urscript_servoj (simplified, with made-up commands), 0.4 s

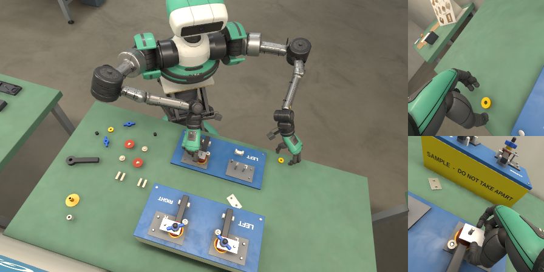R joints 128 36 -121 126 -120 77 -47, 488 -87 62, 15 19 -97, 84 -55 2, 19, tips 15 23 107, 17 69 108, 6 45 63, -10 43 56, -22 42 51. L joints 120 56 -120 101 61 -64 81, 601 294 46, 1 -1 -100, -90 -44 0, 57, tips 15 -11 124, 24 -83 125, 6 -83 125, -10 -40 66, -22 -40 59. Torso joints 203. Base. Camera 921 -288 990, -47 23 -85, 32 95 8
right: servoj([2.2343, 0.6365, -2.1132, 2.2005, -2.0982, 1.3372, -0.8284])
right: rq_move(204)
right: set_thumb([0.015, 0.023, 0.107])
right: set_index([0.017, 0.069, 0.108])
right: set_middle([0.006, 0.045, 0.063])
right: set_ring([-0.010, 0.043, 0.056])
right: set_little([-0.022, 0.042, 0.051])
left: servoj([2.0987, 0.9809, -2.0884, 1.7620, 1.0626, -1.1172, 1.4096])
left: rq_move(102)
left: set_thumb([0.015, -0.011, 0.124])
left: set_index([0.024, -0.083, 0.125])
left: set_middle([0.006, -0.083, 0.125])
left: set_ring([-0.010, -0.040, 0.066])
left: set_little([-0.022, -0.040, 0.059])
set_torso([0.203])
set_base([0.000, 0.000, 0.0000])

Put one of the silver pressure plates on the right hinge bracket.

right: servoj([2.2166, 0.6844, -2.1210, 2.2470, -2.1892, 1.3106, -0.7307])
right: rq_move(245)
right: set_thumb([0.016, 0.034, 0.103])
right: set_index([0.019, 0.057, 0.103])
left: rq_move(101)
left: set_thumb([0.015, -0.010, 0.124])
left: set_ring([-0.010, -0.040, 0.065])
left: set_little([-0.021, -0.040, 0.059])
set_base([0.000, 0.000, 0.0003])
